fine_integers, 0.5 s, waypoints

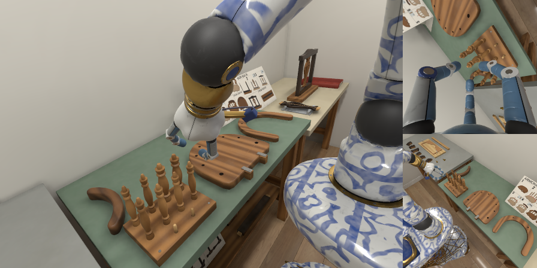R 373 255 305, 52 -32 -80, -15 88 -45, 40, tips 0 -28 146, 24 14 146, -24 14 146. Base. Camera 85 533 537, 61 -64 -47, -75 -65 -9
37282,25492,30545,-3584,25602,-5580,3960,0,-2797,14644,2391,1398,14622,-2396,1395,14622,0,0,0

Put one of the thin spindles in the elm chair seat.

40098,24327,28649,3604,26450,-2094,4013,0,-2828,14657,2419,1421,14632,-2420,1422,14632,0,-2,0
